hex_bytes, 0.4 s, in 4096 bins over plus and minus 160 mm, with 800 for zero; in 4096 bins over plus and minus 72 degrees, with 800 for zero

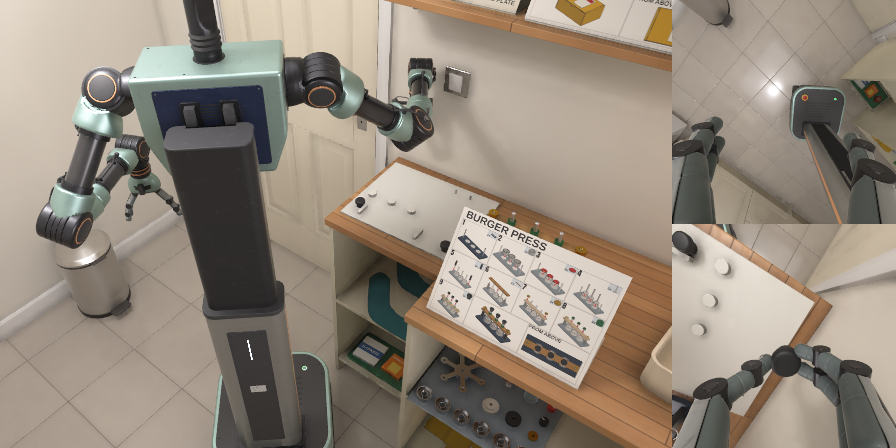R 237 1023 1599, 1 100 3, 7 -3 100, 23, tips 0 -20 145, 12 19 146, -12 21 147. L -579 1078 1285, 0 100 0, 100 0 6, 126, tips 0 75 145, 12 -74 147, -12 -74 147. Base. Camera 1203, -2 66 75, 100 3 0

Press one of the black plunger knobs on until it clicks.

7F37FF805800800800F088008008008008008008008008007FD80C7FC80080080000080080080080080080080080080072B5CC6FB
